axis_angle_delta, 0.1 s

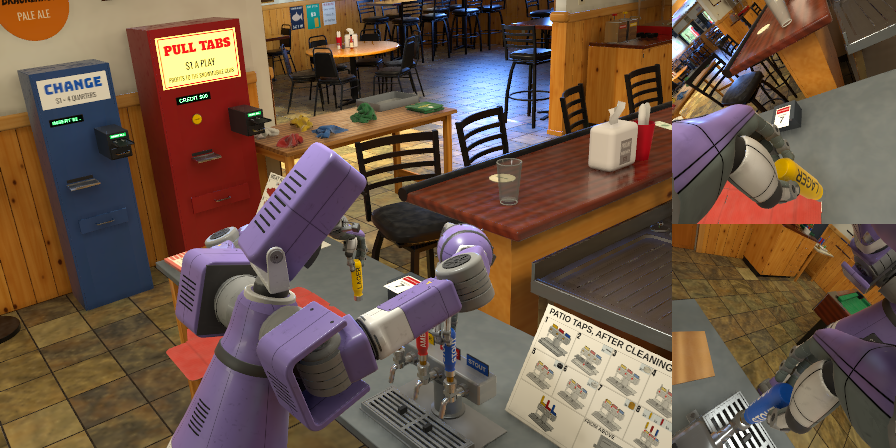R 456 -86 308, 1 1 -100, -91 -41 -2, 33, tips 15 23 125, 24 71 125, 6 71 125, -10 40 66. L 504 323 336, 0 -1 -100, -91 -42 1, 22, tips 15 -28 124, 24 -65 125, 6 -65 125, -10 -43 55. Base. Camera -504 -1070 1143, 52 77 -37, 80 -59 -8

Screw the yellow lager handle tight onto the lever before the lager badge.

right position: 0.1 -0.2 0.1; rotation: -0.05 -0.02 1.00 19.6; gripper: 3.2; thumb: 0.0 0.0 0.0; middle: 0.0 0.0 0.0; ring: 0.0 0.0 0.0
left position: 0.0 0.0 0.0; gripper: 0.7; thumb: 0.1 -2.2 -0.7; index: -0.2 1.1 -0.3; middle: 0.0 1.1 -0.4
base: 0.0 0.0 0.0
